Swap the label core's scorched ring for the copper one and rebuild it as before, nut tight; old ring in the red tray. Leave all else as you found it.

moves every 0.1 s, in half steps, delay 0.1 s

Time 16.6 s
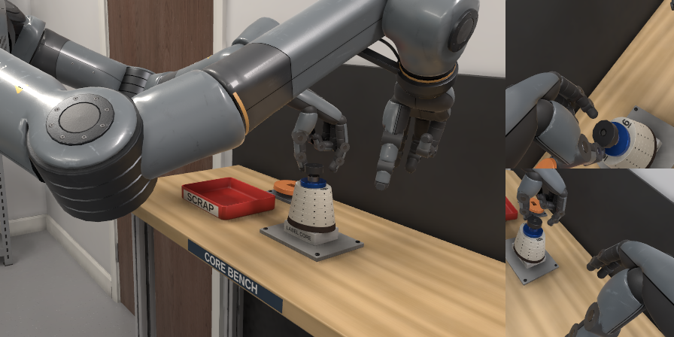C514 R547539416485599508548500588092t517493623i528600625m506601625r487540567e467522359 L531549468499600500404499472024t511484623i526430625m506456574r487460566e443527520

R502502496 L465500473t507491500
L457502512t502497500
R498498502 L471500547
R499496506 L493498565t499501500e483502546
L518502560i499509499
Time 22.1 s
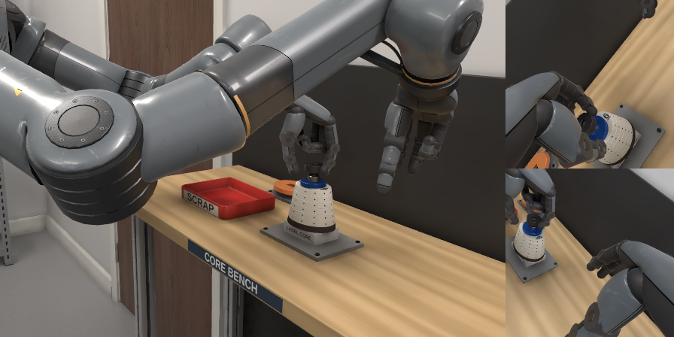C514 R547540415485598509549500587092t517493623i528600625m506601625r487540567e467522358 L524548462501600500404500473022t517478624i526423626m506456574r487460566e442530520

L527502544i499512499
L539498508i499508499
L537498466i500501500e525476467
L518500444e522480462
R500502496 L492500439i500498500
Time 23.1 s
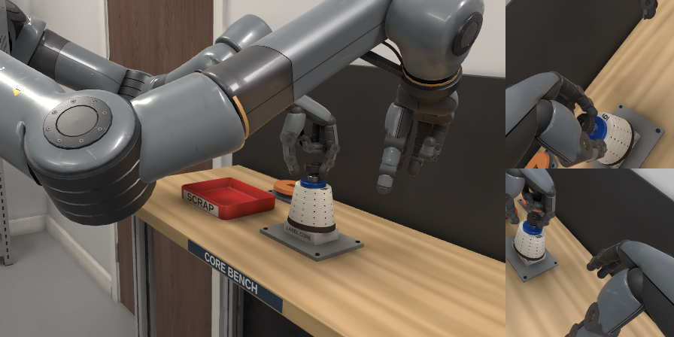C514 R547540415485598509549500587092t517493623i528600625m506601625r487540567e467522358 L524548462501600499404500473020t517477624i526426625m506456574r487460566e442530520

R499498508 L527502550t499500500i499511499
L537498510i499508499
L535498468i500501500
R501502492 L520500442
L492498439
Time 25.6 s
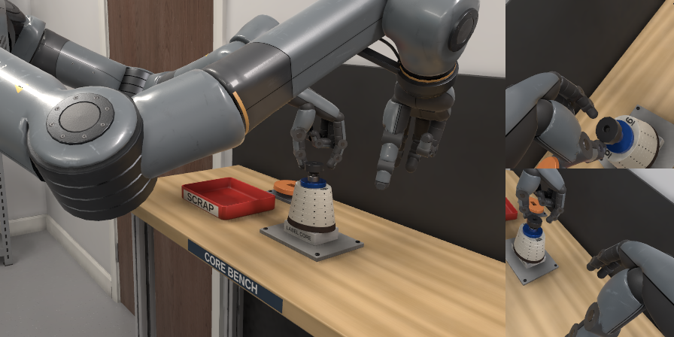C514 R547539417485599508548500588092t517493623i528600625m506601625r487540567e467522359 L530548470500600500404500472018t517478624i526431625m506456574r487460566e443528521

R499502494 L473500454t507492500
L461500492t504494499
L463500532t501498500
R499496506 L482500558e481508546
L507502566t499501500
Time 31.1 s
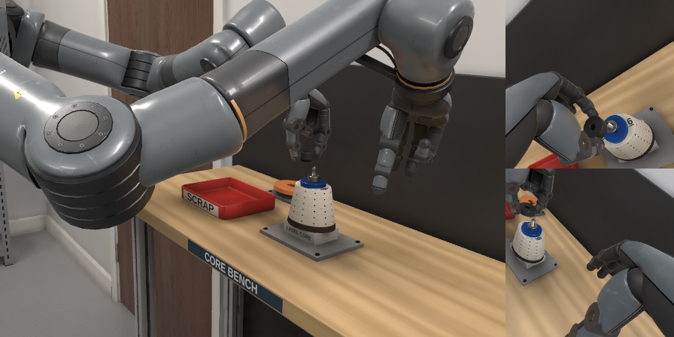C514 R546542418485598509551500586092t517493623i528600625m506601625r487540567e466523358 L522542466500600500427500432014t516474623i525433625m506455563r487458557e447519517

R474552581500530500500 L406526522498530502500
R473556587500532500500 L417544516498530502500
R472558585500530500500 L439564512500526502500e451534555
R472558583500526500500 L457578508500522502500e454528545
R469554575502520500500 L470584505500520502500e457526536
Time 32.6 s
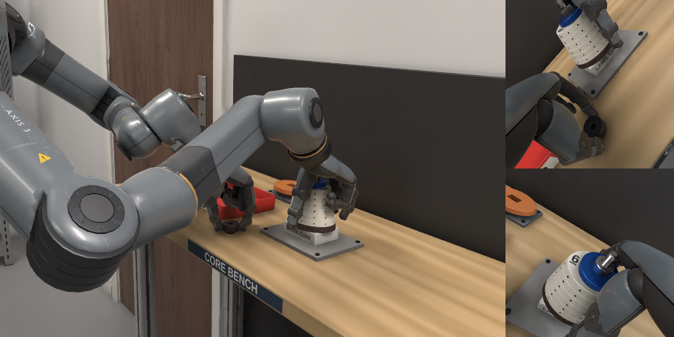C514 R528571461490598514581500559092t517493623i528600625m506601625r487540567e459545371 L493578472500600500405500470014t516474623i525433625m506455563r487458557e422538543

R498500502t500508500i499493500m500493500 Lt501495499i499506499r500499500
R494500505t500513500i499488500m500488500 Lt499500500i500499500r500501500
R494498505t500512500i499489500m500488500 Lt499501500i500499500r500501501
Rt500512500i499489500m500488500 Lt500501500i500498500
Rt500513500i500498500m500488500 Lt500502500i500498500
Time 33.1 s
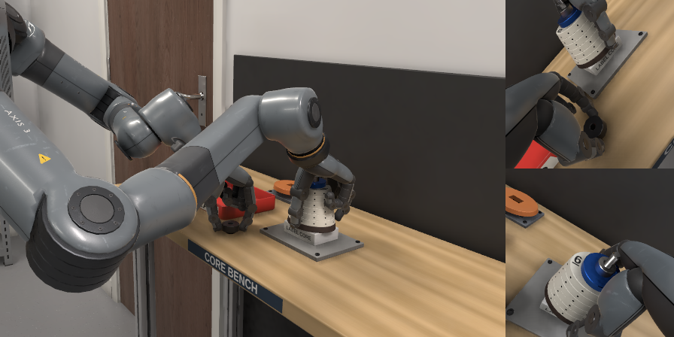C514 R528571462490598514581500559068t517505624i527589625m506589625r487540567e459545371 L493578472500600500405500470016t516476624i526431625m506455563r487458557e422538543

Rt499500500i500501500m500492500 Lt500505500i500496500m500500501
Rt500510500i500495500m500497499r500500499 Lt501510500i501491500m500501505r500501504
Rt501524498i499488500m500491498r500500497 Lt501514500i501487500m500500506r500502506
Rt503536493i499483499m500485496 L500486500t501517500i502484500m500500506r500502506
Rr500500497 L500470500t500517500i501483500m500500505r500500505e508486503
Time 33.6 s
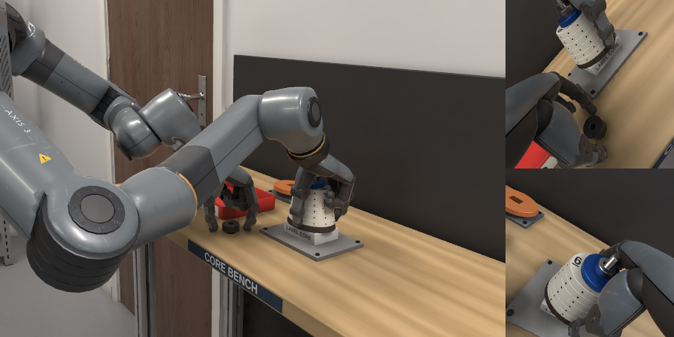C514 R528571462490598514581500559061t516508624i527587625m506584625r487540565e459545371 L493578472500600500405500470031t516485624i526421625m506455568r487459561e422538543

Rt503535493i499483498m500484496r500500497 L503458512496494498500t500513500m500501505e503484510
Ri499482499r500500497 L507454527492486497500e494488517
Rr500500497 L508458541485480495500r500500501
L511468549483476494500m500500501
Rr500501497 L508480537487482493500
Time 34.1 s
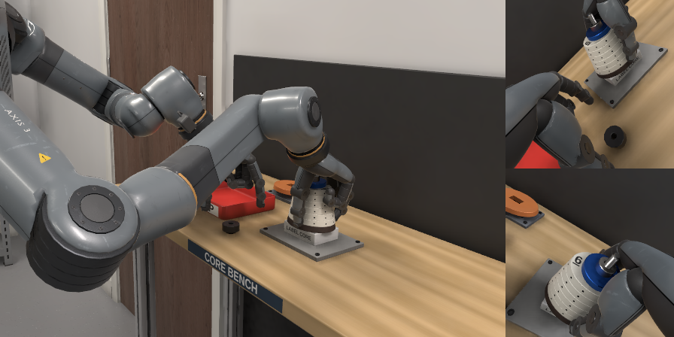C514 R528571462490598514581500559060t516510624i527587625m506584624r487540560e459545371 L494568477503600493408500461057t516504624i528404625m506456574r487459566e421536546

L503492514496492496500
hold
Rt505534494r500501499
hold
hold
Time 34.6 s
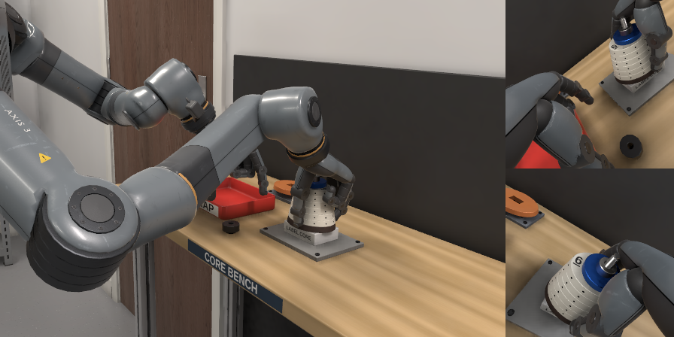C514 R528571462490598514581500559060t516510624i527587625m506584624r487541557e459545371 L495565481506599489411500454057t517504624i528404625m506456575r487460566e418536549

L502492518494492499500
R500496502 L505484532487484495500
R500486502 L505484532489484495500
R500474502 L504490522494490497500
R500464500 L503494510
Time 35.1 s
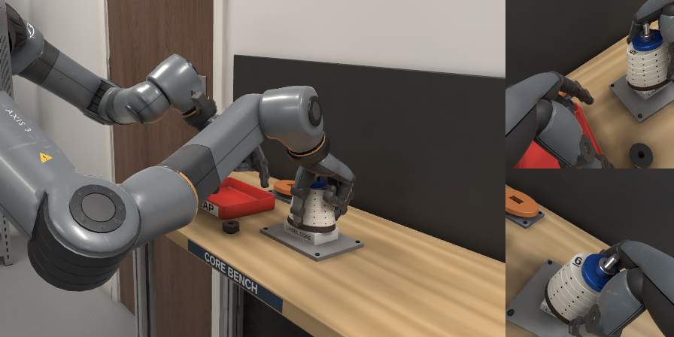C514 R528570462489598514581501559060t517509624i527587625m506584624r487542557e459544372 L496563486510598483415500447057t517504624i528404625m506456575r487460566e415536551

R500464500
R498464502
R498462502
R500462500 L498500500
R500464500
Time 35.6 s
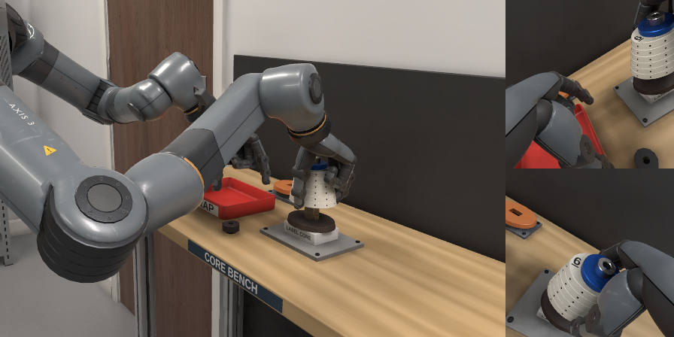C514 R528562462490598514581500559060t517509624i527587625m506584624r487542557e462542372 L497562487511598482416499445057t517504624i528404625m506456575r487460566e414536551

R498462502
R498458502 L502500500500498500500
R498448500 L514500495498496498500
R502440498 L527500487494492497500
R509440485 L546502479492488497500
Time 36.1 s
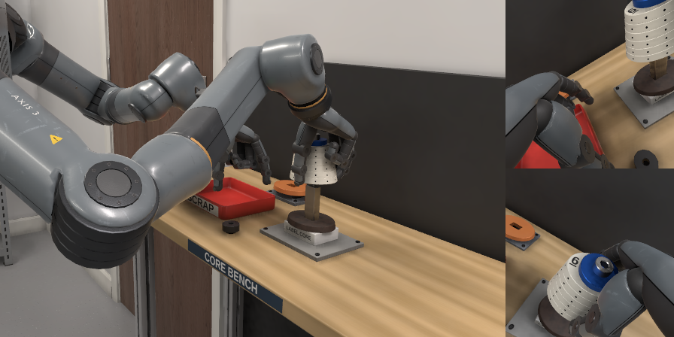C514 R528552462490598514581500559060t517509624i527587625m506584624r487542557e465538373 L498562487511598482417499444057t517504624i528404625m506456575r487460566e415537550

R519448470 L559504472489486495500e542502462
R539470446 L567510463489484495500
R555488424 L568516457489486495500
R560498416 L564520455491488495500
R558500416 L554522456494492497500
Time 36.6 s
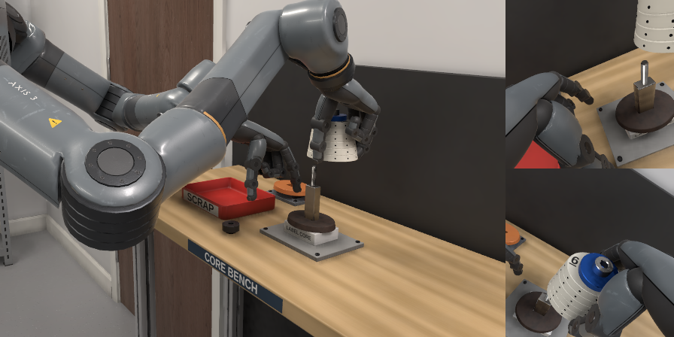C514 R536542452490599514581500559060t517509624i527587625m506584624r487542557e467533369 L514565479517595475425496434057t517504624i528404625m506456575r487460566e426538539

R551498428 L542526460498494496500
R542496441 L534526462
R532496457500500498500 L525524471e519496470
R519498470 L516516478498500498500
R509496485 L507508489
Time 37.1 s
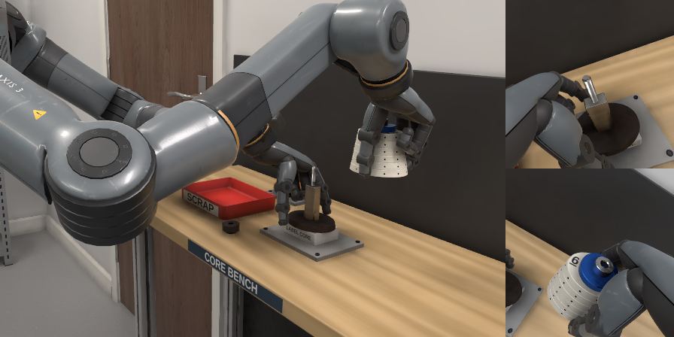C514 R549542434489598514581500559060t517509624i527587625m506584624r487542557e467529364 L525571468520594473428496431057t517504624i528404625m506456575r487460566e433539527

R502496496
L498498502
hold
hold
Rt503535493m500485498r500501499
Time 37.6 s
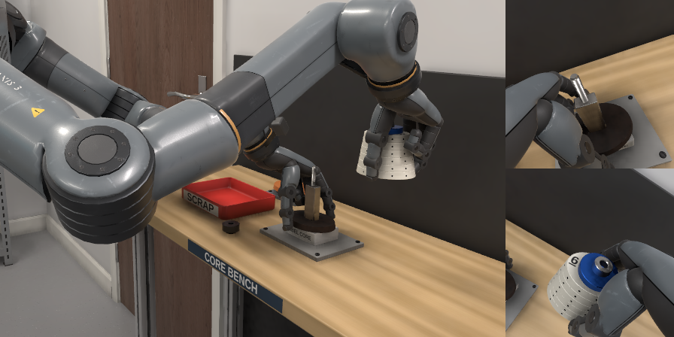C514 R550542432490599514581500559060t517509624i527587625m506584624r487542557e467529364 L526572467521594472428496431057t517504624i528404625m506456575r487460566e434539526

L500502500t500495500i499504500
L502504498t500490500i499510500
L502506498t500489500i499510500
L502502498t500490500i499510500
Lt501497500i500503500
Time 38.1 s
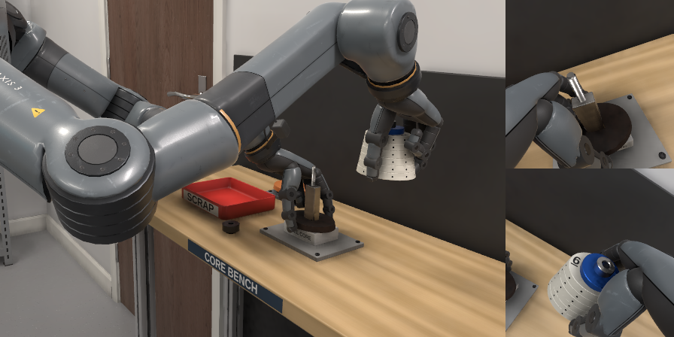C514 R550542432490599514581500559060t517510624i527587625m506584625r486543556e467529364 L527573466521594473428496431045t516496624i527412625m506456575r487460566e434539526

Lt501487500i499513500m500500498r500500498
Lt502476499i498523498m500500497r500500497
Lt502473498i498525497m500500497r500500497
Lt502472497i498526496m500500497r500500497
Lm500500497r500500497
Lm500500497r500500497
Lt504473498m500500497r500500497
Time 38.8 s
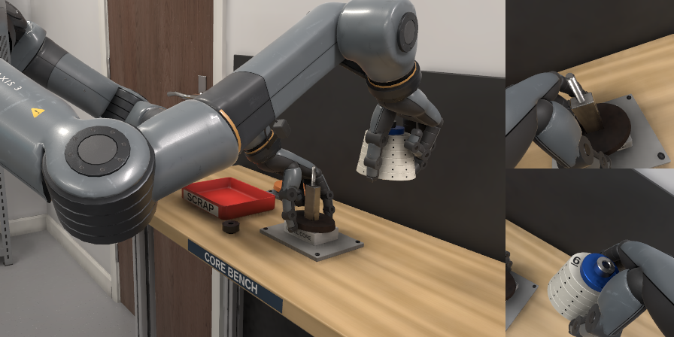C514 R550542432490599514581500559060t517510624i527587625m506584625r486543556e467529364 L527573466521594472428496431043t515495624i527413625m506456570r487460562e434539525

L498498500
L498494500m500500497r500499498
L498490500
L500486500m500500497r500499498
L498482500
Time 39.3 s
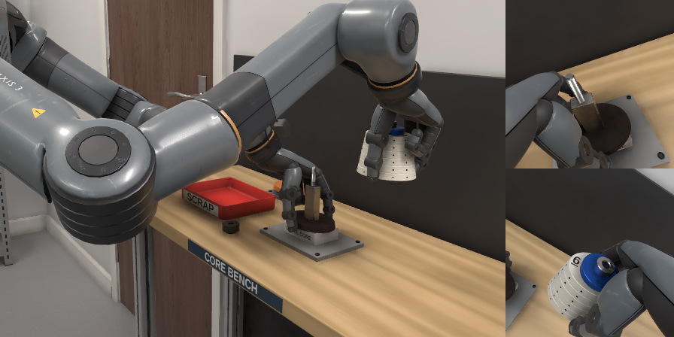C514 R550543432490599514581500559060t517510624i527587625m506584625r486543556e467529364 L527573466520594472428495431043t515495624i527413625m506456566r487459558e434539525

L498480500
L498482500
L498482500
L498484502
L498486502
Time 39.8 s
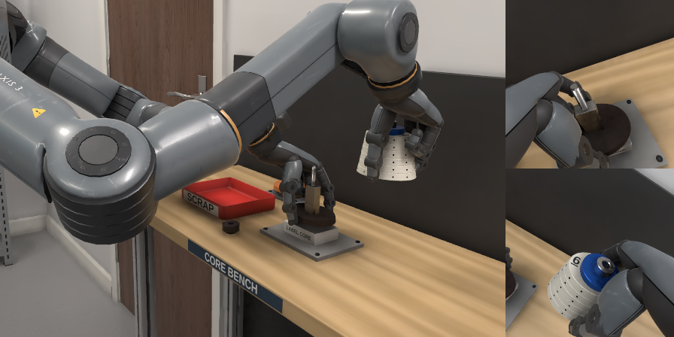C514 R550542432490599514581500559060t517510624i527587625m506584625r486543556e467529364 L527570466521594472428496431043t515495624i527414625m506456564r487458557e435538525

L498486500t506472498m500499500r500499500
L498484500
L498484500
L498486500
L498486500
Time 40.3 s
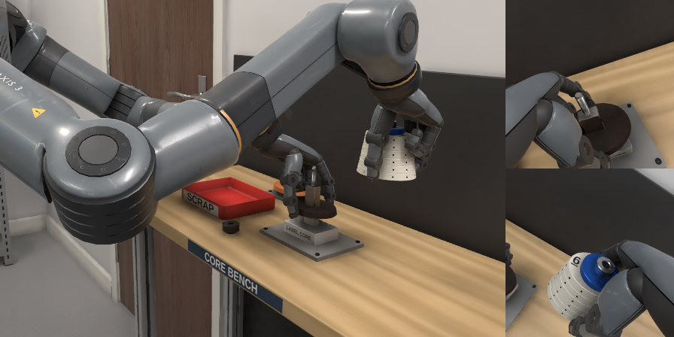C514 R550542432490599514581500559060t517510624i527587625m506584625r486543556e467529364 L527567466521594473428496431044t516495624i527414625m506455564r486457557e435537525

L498482500
L498482502
L498482502
L498484500
L498484500
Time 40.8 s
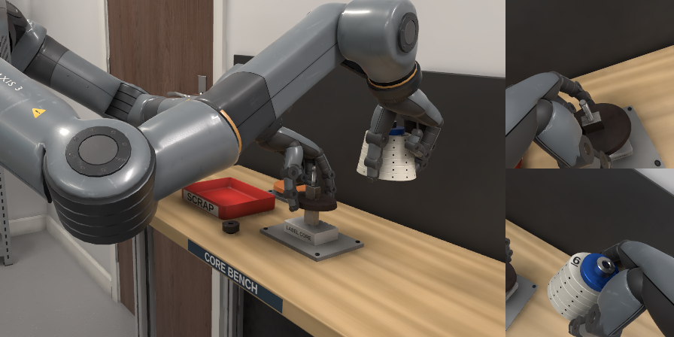C514 R550543432490599514581500559060t517510624i527587625m506584625r486543556e467529364 L527564466521594472428495431044t516495624i527414625m506455564r486457557e436536526

L498484500
L498486500e506490503
L498486500
L498486502
L498484502
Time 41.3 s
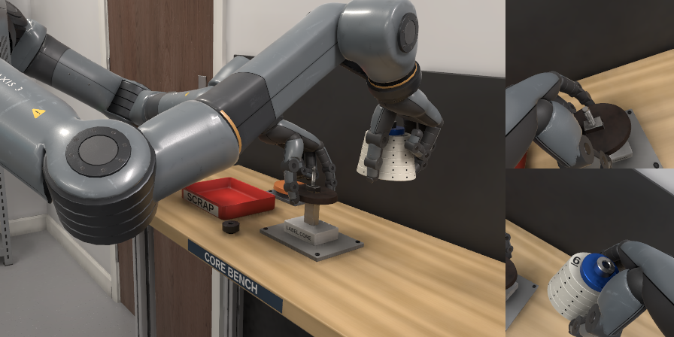C514 R550543432490599514581500559060t517510624i527587625m506584625r486543556e467529364 L527561466521594472428496431044t516495624i527414625m506455564r486457557e437535526

L498484500
L498484500
L498484500
L498484500
L498484500
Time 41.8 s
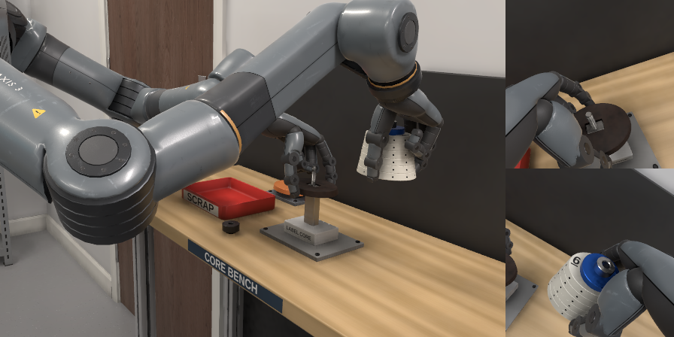C514 R550542432490599514581500559060t517510624i527587625m506584625r486543556e467529364 L527558466521594472428496431044t516495624i527414625m506455564r486457557e437534526

L498484500
L498488502
hold
hold
hold
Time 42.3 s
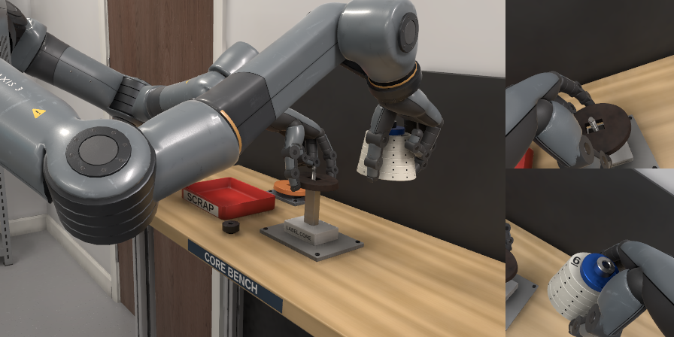C514 R550543432490599514581500559060t517510624i527587625m506584625r486543556e467529364 L527555466521594472428496431044t516495624i527414625m506455564r486457557e438533526

hold
hold
L496496498
hold
hold
hold
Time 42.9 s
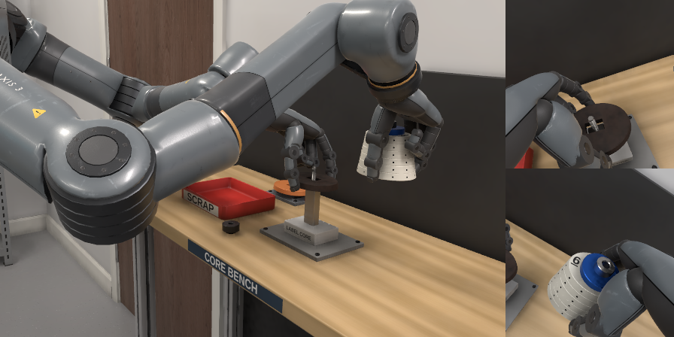C514 R550543432490599514581500559060t517510624i527587625m506584625r486543556e467529364 L527555466521594472428496431044t516495624i527414625m506455564r486457557e438533526

L496478500
L496460502
L496442504
L489438511
L465456536e489492533
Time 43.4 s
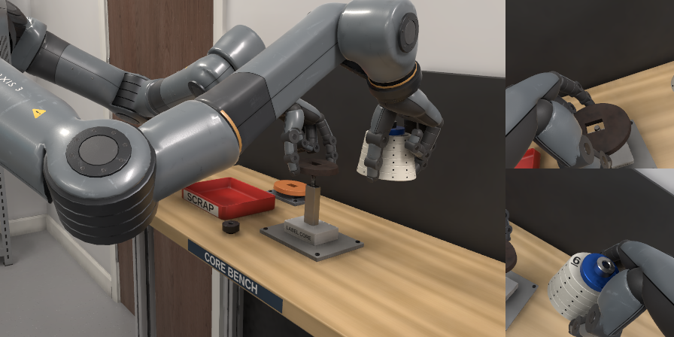C514 R550543432490599514581500559060t517510624i527587625m506584625r486543556e467529364 L527547467521594472428496431044t516495624i527414625m506455564r486457557e439531526

L444482562e462510560
L431504577e443522570
L428516582e431526571
L429532578e421528568
L433542573500502502500e412526565
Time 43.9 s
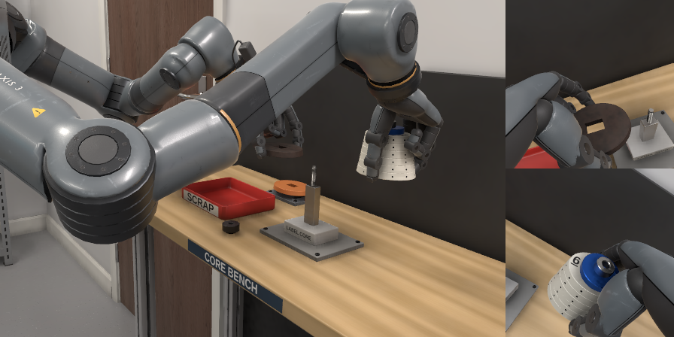C514 R550542432490599514581500559060t517510624i527587625m506584625r486543556e467529364 L511546484521594472428496431044t516495624i527414625m506455564r486457557e428534540

L435548571e408520560
L435548573e401512556
L435548573500502500500e395504553
L437548571e394496547
L444544560500502500500e407490536
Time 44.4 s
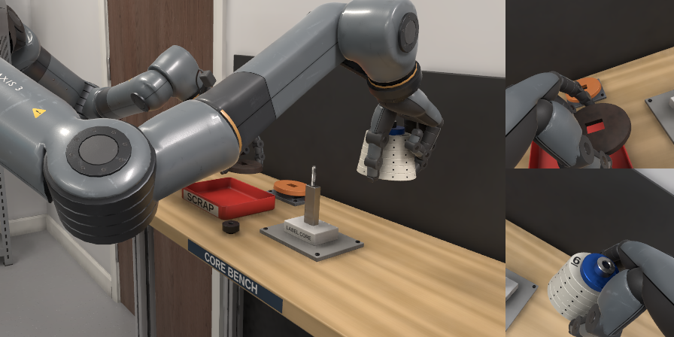C514 R550542432490599514581500559060t517510624i527587625m506584625r486543556e467529364 L494560504520594472427496432044t516495624i527414625m506455564r486457557e402539556

Re500494496 L455540547e422488526
L473534529
L487528513
L496514504
L498504500
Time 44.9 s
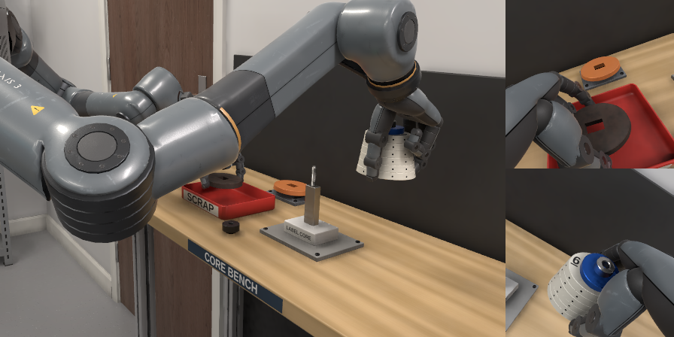C514 R550542432490599514581500559060t517510624i527587625m506584625r486543556e467528364 L486570513520594472426496433044t516495624i527414625m506455564r486457557e385537562

hold
hold
hold
hold
L508496501500498500500
L516496502500496500500
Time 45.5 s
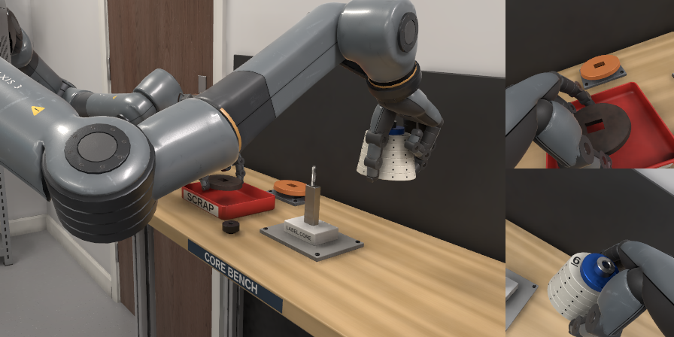C514 R550542432490599514581500559060t517510624i527587625m506584625r486543556e467528364 L486570513520594472426496433044t516495624i527414625m506455564r486457557e385537562

L512496501
hold
hold
hold
L498498500
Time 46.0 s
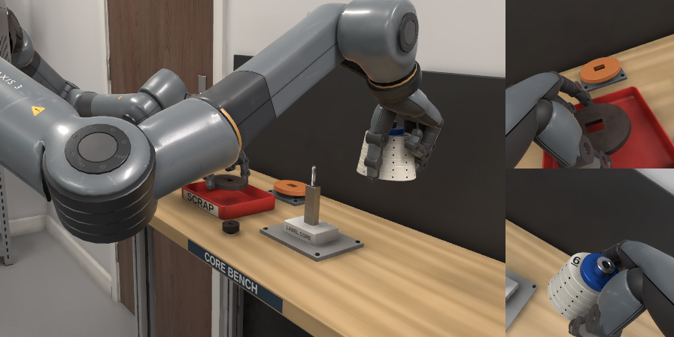C514 R550543432490599514581500559060t517510624i527587625m506584625r486543556e467528364 L489570513520594473427496431044t516495624i527414625m506455564r486457557e387538561

L498504500
L498508500
L498508500
L498506500
L498506500
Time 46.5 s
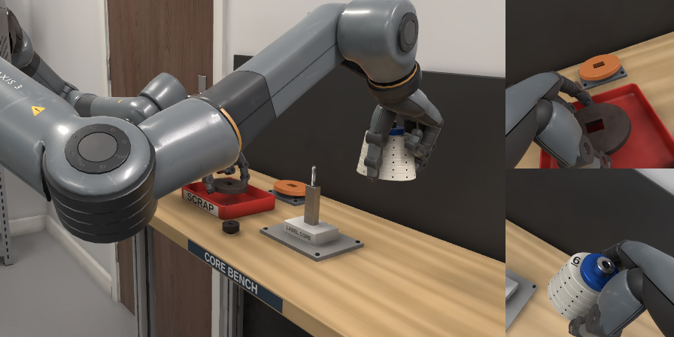C514 R550543432490599514581500559060t517510624i527587625m506584625r486543556e467528364 L489572513520594473427496431044t516495624i527414625m506455564r486457557e386539561

L498508500
L498508500
L498506500
L498506498
L498508498
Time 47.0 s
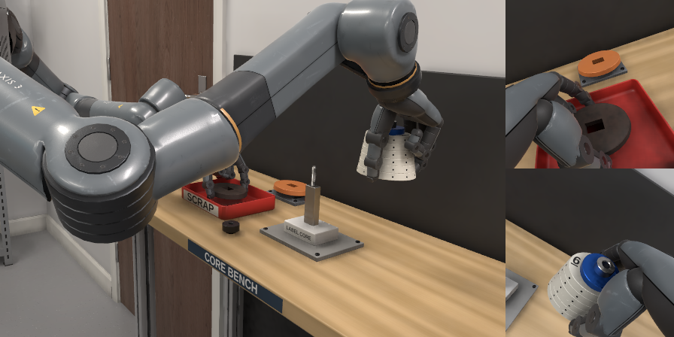C514 R550542432490599514581500559060t517510624i527587625m506584625r486543556e467528364 L489575513520594473427496431044t516495624i527414625m506455564r486457557e386540560

L498508500
L498506500
L498506500
L498508500t505473497i497526497
L498508500
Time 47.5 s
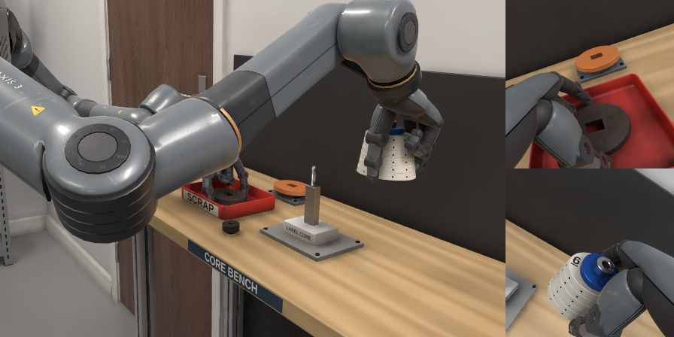C514 R550542432490599514581500559060t517510624i527587625m506584625r486543556e467528364 L489578513520594473427496431044t516495624i527414625m506455564r486457557e385541559

L498496500
hold
hold
hold
hold
